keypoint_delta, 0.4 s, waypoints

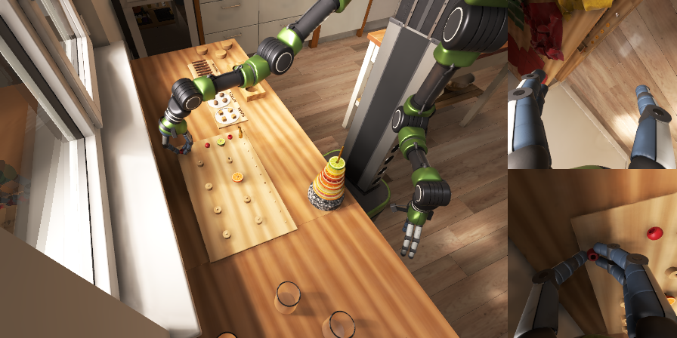R -267 759 678, 3 100 -3, 97 -2 26, 9, tips 0 -15 145, 12 10 146, -12 11 147. L 529 922 399, -9 89 -45, 40 45 80, 126, tips 0 75 145, 12 -74 147, -12 -74 147. Base. Camera 1640, 0 79 61, 100 0 0

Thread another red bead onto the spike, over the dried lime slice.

R580437473509500500491501500t500505498i500496498m500494498 L500500500 B500500500
